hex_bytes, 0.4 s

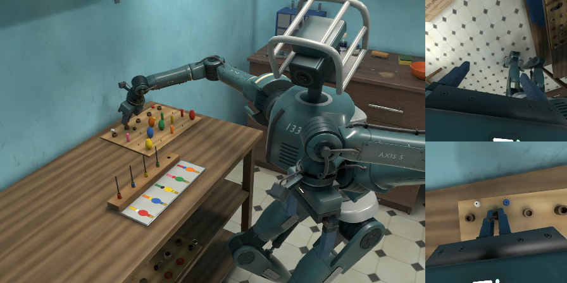R -382 772 1415, -44 87 22, 45 0 89, 11. L 175 541 536, 0 100 0, -33 0 94, 110. Base. Camera 822, -1 53 85, 100 2 0

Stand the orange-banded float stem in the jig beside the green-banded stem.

8687E76C5800800800FFF800800800800800800000800800800
